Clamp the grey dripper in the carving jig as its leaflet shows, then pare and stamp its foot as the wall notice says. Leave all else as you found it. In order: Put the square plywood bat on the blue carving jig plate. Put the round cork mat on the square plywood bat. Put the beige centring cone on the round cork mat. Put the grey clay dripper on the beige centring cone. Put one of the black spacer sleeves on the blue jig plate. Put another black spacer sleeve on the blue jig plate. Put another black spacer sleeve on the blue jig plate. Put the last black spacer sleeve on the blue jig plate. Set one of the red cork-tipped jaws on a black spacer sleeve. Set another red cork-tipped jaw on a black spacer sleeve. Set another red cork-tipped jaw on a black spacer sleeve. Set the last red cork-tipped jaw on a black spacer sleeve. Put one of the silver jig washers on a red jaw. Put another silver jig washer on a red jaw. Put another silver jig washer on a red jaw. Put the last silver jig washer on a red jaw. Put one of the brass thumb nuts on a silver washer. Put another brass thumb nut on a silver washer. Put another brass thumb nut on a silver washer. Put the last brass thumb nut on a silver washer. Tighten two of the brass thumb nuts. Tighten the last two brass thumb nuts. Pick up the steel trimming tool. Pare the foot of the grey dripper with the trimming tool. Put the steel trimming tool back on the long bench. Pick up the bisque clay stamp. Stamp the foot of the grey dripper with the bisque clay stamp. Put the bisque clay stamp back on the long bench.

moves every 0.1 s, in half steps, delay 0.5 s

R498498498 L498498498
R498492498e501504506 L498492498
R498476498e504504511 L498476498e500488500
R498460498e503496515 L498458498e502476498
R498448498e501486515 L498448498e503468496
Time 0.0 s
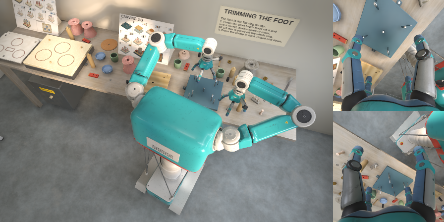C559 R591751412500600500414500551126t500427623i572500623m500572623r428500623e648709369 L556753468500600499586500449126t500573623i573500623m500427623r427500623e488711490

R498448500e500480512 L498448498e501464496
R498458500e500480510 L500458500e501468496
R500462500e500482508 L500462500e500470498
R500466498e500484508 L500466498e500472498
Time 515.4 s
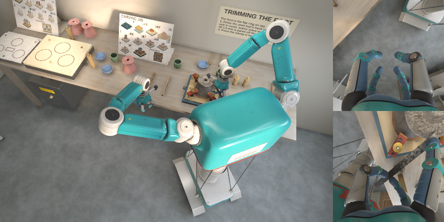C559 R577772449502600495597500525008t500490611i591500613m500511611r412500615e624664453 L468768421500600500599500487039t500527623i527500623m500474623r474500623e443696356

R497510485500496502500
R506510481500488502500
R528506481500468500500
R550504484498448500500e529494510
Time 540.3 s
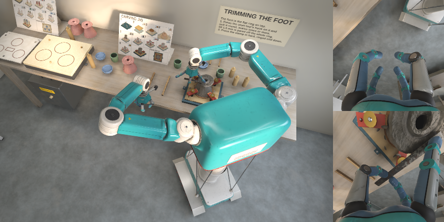C559 R538776479497600501469500405008t500489612i593500611m500511612r410500614e612712474 L468768421500600500599500487039t500527623i527500623m500474623r474500623e443696356

R592500541504612503500e577482522
R598502522504612501500e584476517
R600502500504612501500e589472512
R600502481502612498500e589472506
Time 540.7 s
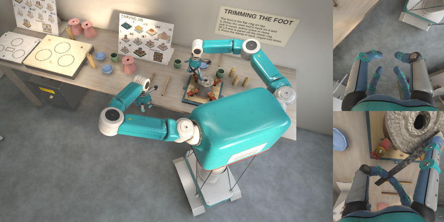C559 R548776499499600503406501466008t500489612i593500611m500511612r410500614e618711476 L468768421500600500599500487039t500527623i527500623m500474623r474500623e443696356

R593502462502612498500e582466498
R584500446502612498500e575464493
R572500427501612496500e562464488
R558502416501612496500e546468487
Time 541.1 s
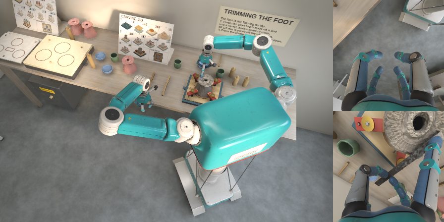C559 R566776504501600504406500535008t500489612i593500611m500511612r410500614e630708480 L468768421500600500599500487039t500527623i527500623m500474623r474500623e443696356

R537500406501612496500e525468487
R520500402499612496500e506468489
R499500402499610496500e481470492
R484500407499606496500e463472492
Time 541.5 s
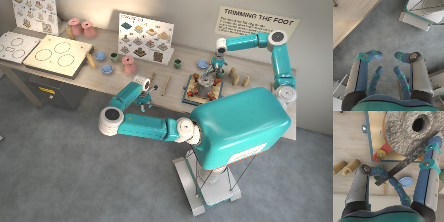C559 R584776495503600502461500592008t500489612i593500611m500511612r410500614e648701480 L468768421500600500599500487039t500527623i527500623m500474623r474500623e443696356

R476502418496592497500e455478493
R475502432496574497500
R480500449496554497500
R484502460495536497500e444448472
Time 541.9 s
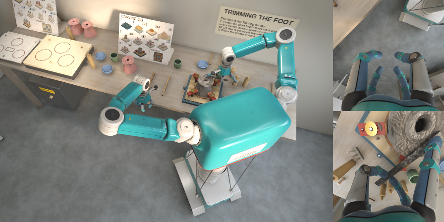C559 R590776475503600498540500592008t500489612i593500611m500511612r410500614e655694477 L468768421500600500599500487039t500527623i527500623m500474623r474500623e443696356

R486502471496528497500e420406441
R484502476499526496500e413406427
R484500480496526497500e424434432
R486496481496522499500e445458448
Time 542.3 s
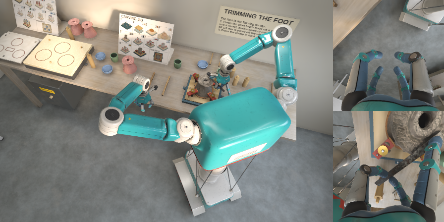C559 R584776459502600497587500549008t500489612i593500611m500511612r410500614e645688475 L468768421500600500599500487039t500527623i527500623m500474623r474500623e443696356

R488490479496514499500e464472464
R491486482e480482476
R495482487498502500500e493486482
R497486493
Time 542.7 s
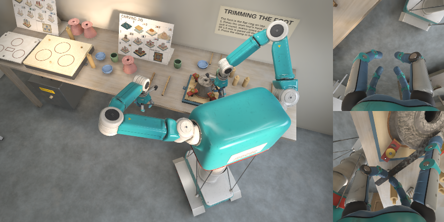C559 R580776454502600497594500533008t500489612i594500611m500511612r410500614e633673464 L468768421500600500599500487039t500527623i527500623m500474623r474500623e443696356

hold
hold
R456496514
R413494525
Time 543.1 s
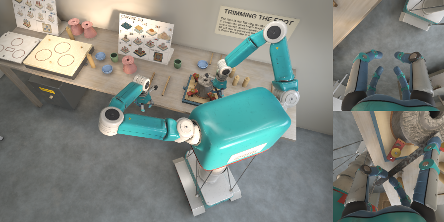C559 R578774450501600495597500525008t500489612i592500612m500511612r410500614e624665455 L468768421500600500599500487039t500527623i527500623m500474623r474500623e443696356

R407500526
R427504520
R458508504502500500500
R486510489
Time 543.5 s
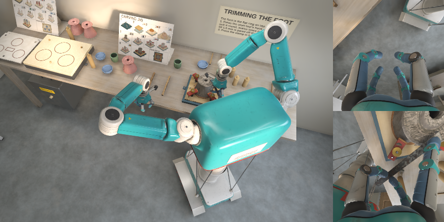C559 R577773450501600495597500524008t500489612i592500612m500511612r410500614e624664454 L468768421500600500599500487039t500527623i527500623m500474623r474500623e443696356

R500510478502496500500
R509510473500488500500
R534506472498468500500m500494495
R560504475498448500500
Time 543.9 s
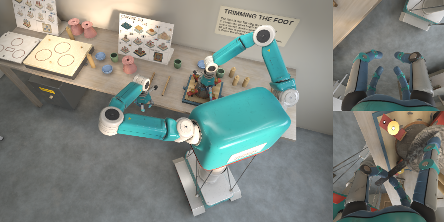C559 R559774454502600494597500524008t500489612i592500612m500511612r410500614e613673456 L468768421500600500599500487039t500527623i527500623m500474623r474500623e443696356

R579502483498436500500e550488516
R586500497496430499500e563492523
R593500523496416499500
R598502550496400497500
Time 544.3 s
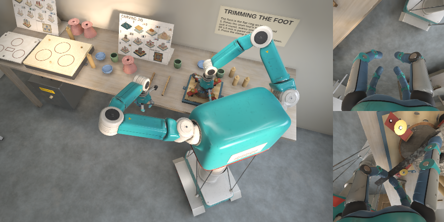C559 R560776451502600496595500531008t500489612i593500611m500511612r410500614e612672455 L468768421500600500599500487039t500527623i527500623m500474623r474500623e443696356

R591502575498392498500e612534551
R576500591498388498500e609544544
R553502602498388498500e606574550
R532502613500388498500e595606554
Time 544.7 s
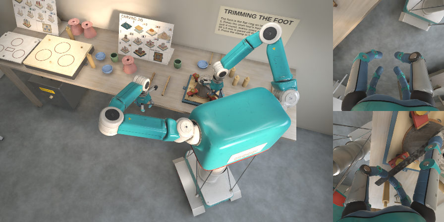C559 R575776449503600498570500571008t500489612i593500611m500511611r410500614e621669457 L468768421500600500599500487039t500527623i527500623m500474623r474500623e443696356

R508500620503388496500e565618550
R486500620503390496500e529610540
R461500613503392496500e482582531
R443500601503394496500e449552522
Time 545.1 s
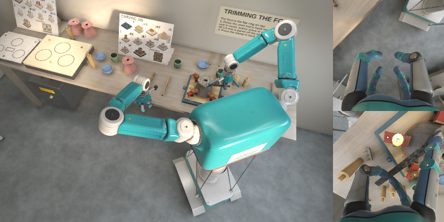C559 R592776466503600500499500600008t500489612i593500611m500511611r410500614e644675467 L468768421500600500599500487039t500527623i527500623m500474623r474500623e443696356

R423500587504392499500e421536517
R406500571504390499500e404536511
R394500550504390499500e393534503
R384500530504390499500
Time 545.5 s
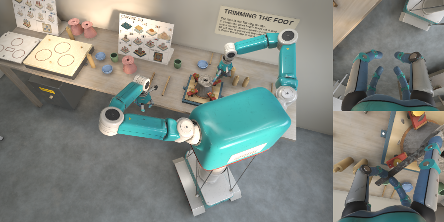C559 R592776491502600503427500568008t500489612i593500611m500511611r410500614e659697477 L468768421500600500599500487039t500527623i527500623m500474623r474500623e443696356

R381500505504390501500
R382500480504390501500
R391500456506390501500e404516470
R399500435505388503500e423510468
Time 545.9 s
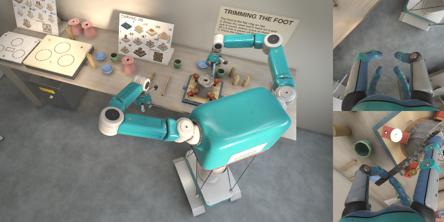C559 R574776507499600503400500496008t500489612i593500611m500511611r410500614e645707481 L468768421500600500599500487039t500527623i527500623m500474623r474500623e443696356

R415498416504388503500e444506472
R432500401502390502500e459506480
R457500389502390502500e480496490
R477500381500392502500
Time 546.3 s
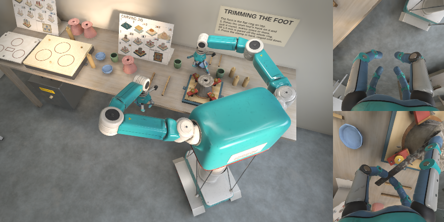C559 R547776505497600501441499419008t500490611i594500611m500511611r410500614e616715476 L468768421500600500599500487039t500527623i527500623m500474623r474500623e443696356

R492498388499406504500
R505500403499424504500
R518500412498434502500
R528500414498438502500e517492506
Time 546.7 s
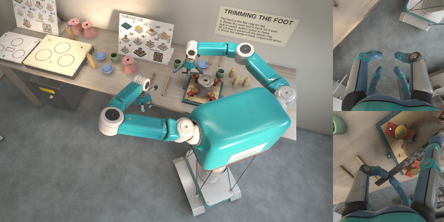C559 R534776488496600499508499400008t500489612i594500611m500511611r410500614e607716472 L468768421500600500599500487039t500527623i527500623m500474623r474500623e443696356

R528496430498456502500e515488507
R522488451498478502500e515494507
R512484470e507496504
R507482483e502492500
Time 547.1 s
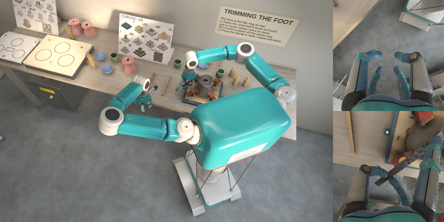C559 R533776466497600497567500426008t500489612i593500611m500511611r410500614e607715471 L468768421500600500599500487039t500527623i527500623m500474623r474500623e443696356

R504484491
hold
hold
hold
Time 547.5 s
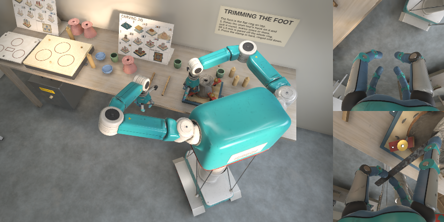C559 R538775453497600496585500447008t500489612i592500612m500511611r410500614e609713473 L468768421500600500599500487039t500527623i527500623m500474623r474500623e443696356

R542496513
R584496527
R594500531
R573504521e571498522
R540508504e537496509
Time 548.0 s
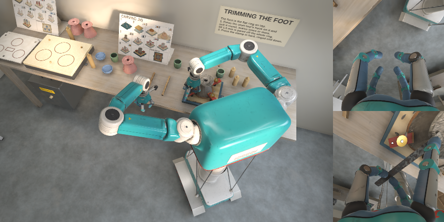C559 R539773452497600496585500447008t500489612i592500612m500511611r410500614e610711473 L468768421500600500599500487039t500527623i527500623m500474623r474500623e443696356

R516510493
R503512486500502498500
R493510484500510500500
R473506491500532500500
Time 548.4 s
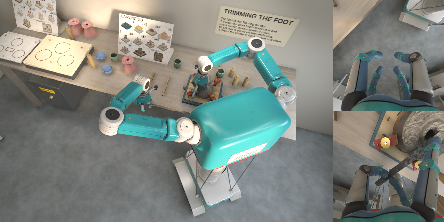C559 R552773456497600496585500447008t500489612i592500612m500511611r410500614e623711478 L469768421500600500599500487039t500527623i527500623m500474623r474500623e443696356

R455502501498552500500
R444500513498564502500
R442500525498570502500
R441500547497584504500e464504487
